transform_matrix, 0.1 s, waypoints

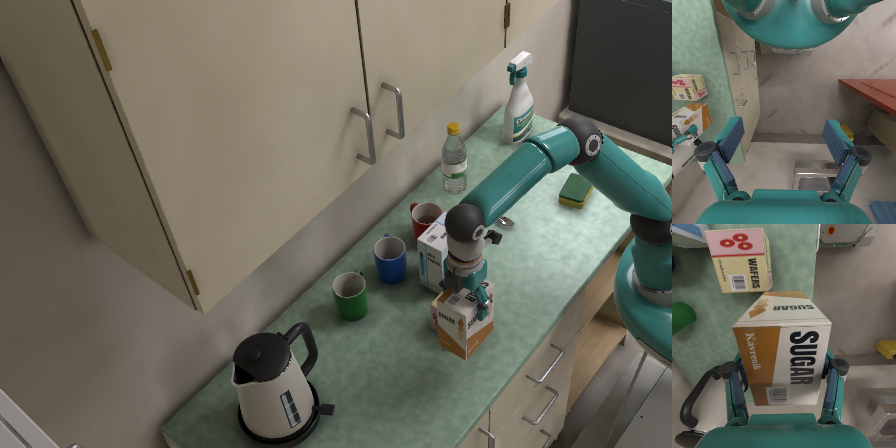R 497 -391 232, 0 0 -100, 0 100 0, 70. L 304 -22 456, 0 0 -100, 0 100 0, 96. Camera 1307 178 1488, -47 -53 -71, -65 75 -12
right matrix: -1.000 -0.002 0.004 0.497 -0.002 1.000 0.002 -0.391 -0.004 0.002 -1.000 0.232; gripper: 0.070
left matrix: -1.000 0.000 -0.002 0.304 0.000 1.000 0.000 -0.022 0.002 0.000 -1.000 0.456; gripper: 0.096

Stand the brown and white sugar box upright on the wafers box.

right matrix: -1.000 0.000 0.000 0.408 0.000 1.000 0.000 -0.463 0.000 0.000 -1.000 0.233; gripper: 0.060
left matrix: -1.000 0.000 0.000 0.303 0.000 1.000 0.000 -0.021 0.000 0.000 -1.000 0.457
